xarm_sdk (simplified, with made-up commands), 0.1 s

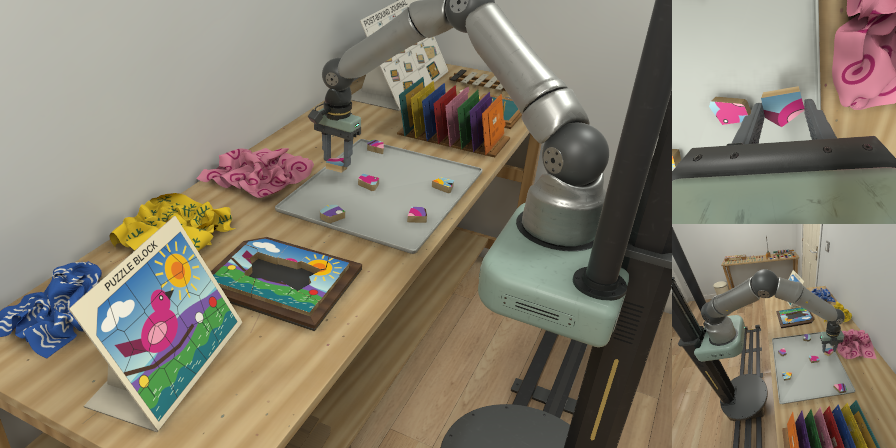R 631 -158 864, 0 0 -100, 100 -7 0, 50. Base. Camera -132 1209 1651, 41 -74 -53, -87 -49 1
arm.set_servo_cartesian([630.8, -157.6, 863.5, 179.9, 0.3, 86.2])
arm.set_gripper_position(385)
base.move(0.0, 0.0, 0.0)

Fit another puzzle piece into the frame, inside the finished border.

arm.set_servo_cartesian([626.2, -121.2, 869.5, 179.9, 0.3, 71.2])
arm.set_gripper_position(357)
